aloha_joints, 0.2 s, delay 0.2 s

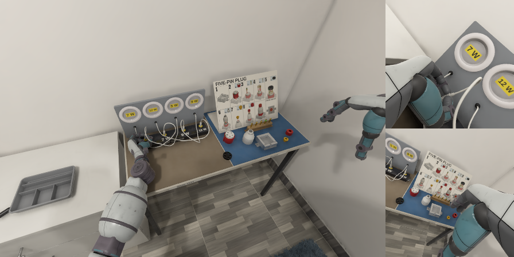R joints 17 138 -37 136 55 -10 73, 427 -477 381, 0 0 -100, 100 0 0, 119, tips 21 -14 152, 30 130 154, 6 130 155. L joints 17 12 -18 88 123 32 -26, 774 194 53, 89 -39 -23, -41 -91 -1, 0, tips 24 -47 132, 27 -70 135, 9 -56 80. Torso joints 550. Base. Head -5 46. Camera 132 -7 749, 69 -6 -72, -9 -100 0
[0.295, 0.203, -0.308, 1.540, 2.142, 0.565, -0.450, 0.00, 0.024, -0.047, 0.132, 0.027, -0.070, 0.135, 0.009, -0.056, 0.080, 0.304, 2.416, -0.647, 2.382, 0.955, -0.180, 1.273, 1.00, 0.021, -0.014, 0.152, 0.030, 0.130, 0.154, 0.006, 0.130, 0.155, 0.550, 0.000, 0.000, 0.000, -0.087, 0.802]

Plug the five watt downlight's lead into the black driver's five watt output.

[0.308, 0.258, -0.358, 1.587, 2.344, 0.677, -0.641, 0.00, 0.027, -0.064, 0.122, 0.031, -0.051, 0.124, 0.009, -0.056, 0.079, 0.307, 2.420, -0.645, 2.384, 0.957, -0.179, 1.275, 1.00, 0.021, -0.014, 0.152, 0.030, 0.130, 0.154, 0.006, 0.130, 0.155, 0.549, 0.000, 0.000, 0.000, -0.090, 0.802]
